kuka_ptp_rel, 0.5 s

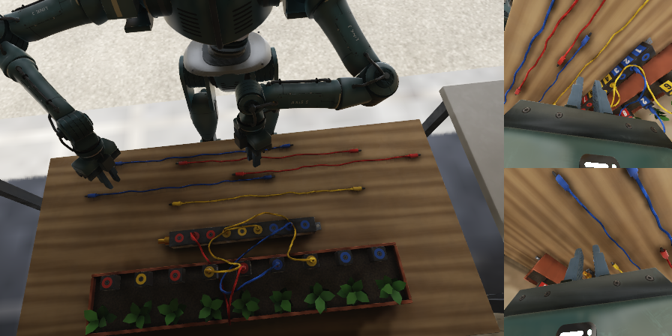R joints 59 80 -78 120 63 -63 -14, 411 -355 939, 31 0 -95, -82 50 -26, 19. L joints 69 29 -81 120 56 -96 25, 401 60 981, 29 -2 -96, 84 48 24, 19. Torso joints 471. Base. Camera 752 58 1729, -40 -1 -92, 8 100 -4

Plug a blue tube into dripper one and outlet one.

R: PTP_REL {A1 1.67, A2 -4.99, A3 -1.79, A4 -5.68, A5 -2.31, A6 -14.13, A7 -14.14}
L: PTP_REL {A1 2.05, A2 -10.68, A3 -6.54, A4 -13.53, A5 6.84, A6 -5.81, A7 -11.25}
